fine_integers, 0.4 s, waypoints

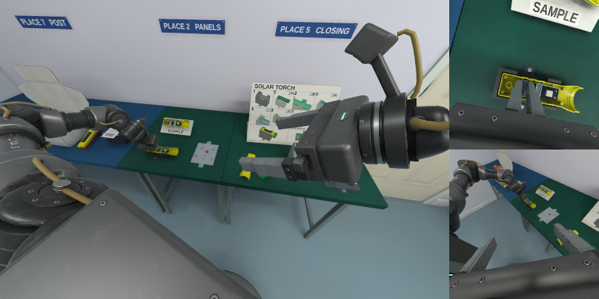R 321 82 1249, 12 82 -57, 99 -12 4, 110. L 433 662 842, 39 15 -91, 37 -93 0, 10. Camera 119 42 1425, 60 37 -71, 52 -85 0
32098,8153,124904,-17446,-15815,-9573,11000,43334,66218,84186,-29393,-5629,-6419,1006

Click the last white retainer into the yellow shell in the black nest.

32156,8234,124870,-17451,-15819,-9560,11000,43330,66228,82967,-29422,-5625,-6350,0
